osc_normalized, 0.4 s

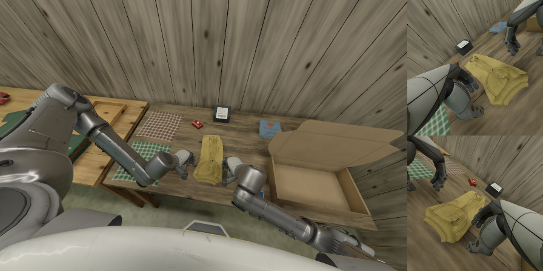R 415 -59 93, -2 10 -99, 97 25 0, 44, tips 14 21 134, 25 81 135, 7 81 135, -12 81 132. L 416 131 93, -3 -10 -99, -97 25 0, 44, tips 14 -21 134, 25 -81 135, 7 -81 135, -12 -81 131. Base. Head 9 52. Camera 129 12 734, 61 9 -79, 15 -99 0

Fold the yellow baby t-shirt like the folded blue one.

[0.032, 0.038, -0.023, 0.014, 0.004, -0.014, 0.30, 0.006, 0.046, -0.006, 0.000, -0.019, 0.000, 0.000, -0.014, 0.000, 0.002, -0.027, 0.000, 0.031, -0.040, -0.017, -0.014, 0.000, 0.000, 0.29, -0.001, -0.045, -0.006, 0.000, 0.019, 0.000, 0.000, 0.014, -0.006, 0.000, 0.027, 0.000, 0.000, 0.000, 0.000, 0.000, 0.000]
